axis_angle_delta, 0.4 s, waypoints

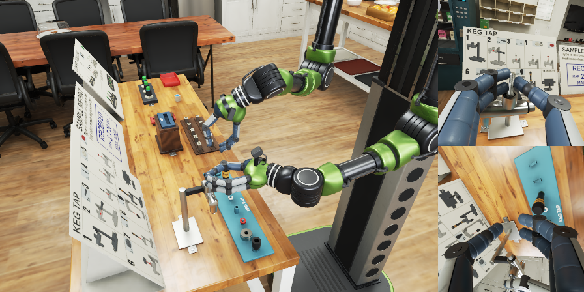R 536 -12 193, 37 2 -93, -90 27 -35, 21, tips 0 -20 146, 12 19 146, -12 19 147. L 593 144 202, 99 -14 -1, -14 -99 1, 3, tips 0 12 145, 12 -9 146, -12 -9 147. Base. Camera 738 747 735, -22 -79 -57, -96 28 -1

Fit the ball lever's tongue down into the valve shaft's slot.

right gripper: 2.1; index: 0.0 0.1 0.0; middle: 0.0 0.0 0.0
left position: 0.0 0.0 -0.5; gripper: 0.0; thumb: 0.0 -0.5 -0.2; index: 0.0 0.4 -0.2; middle: 0.0 0.4 -0.2
base: 0.0 0.0 0.0
